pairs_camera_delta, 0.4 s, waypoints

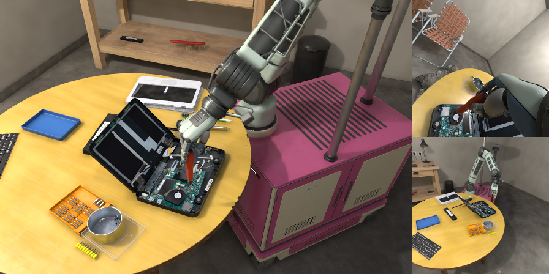R -33 44 833, -13 76 64, -83 27 -49, 2, tips 14 33 104, 16 62 108, 5 33 54, -8 32 49, -18 32 45. Camera 1523, 0 -75 -66

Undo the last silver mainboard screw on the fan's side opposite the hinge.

position x=-2 y=+0 z=+3 rotation rx=+0.2 ry=-16.4 rz=-14.6 grip=-2 thumb thumb_x=+0 thumb_y=+12 thumb_z=-5 index index_x=+0 index_y=-13 index_z=-2 middle middle_x=-1 middle_y=+1 middle_z=-1 ring ring_x=+0 ring_y=+0 ring_z=+0 little little_x=+0 little_y=+0 little_z=+1
